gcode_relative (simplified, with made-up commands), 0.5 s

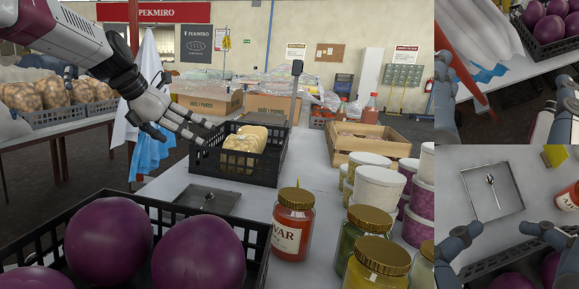R 555 -297 239, 61 14 -78, 47 -86 21, 43, tips 0 -38 137, 23 102 129, 0 22 131, -23 102 129. L 407 58 338, 39 -80 -46, -91 -39 -11, 126, tips 0 76 145, 23 -74 147, 0 -74 147, -23 -74 147. Camera 348 -906 421, 45 85 -29, 89 -45 6

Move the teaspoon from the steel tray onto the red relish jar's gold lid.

T1 G91 G1 X54.5 Y33.3 Z-94.1 A-6.4 B4.9 C7.5 S23.6
T1 M100 (thumb) 0.0 10.8 -2.3
T1 M100 (middle) 0.0 -1.5 0.0
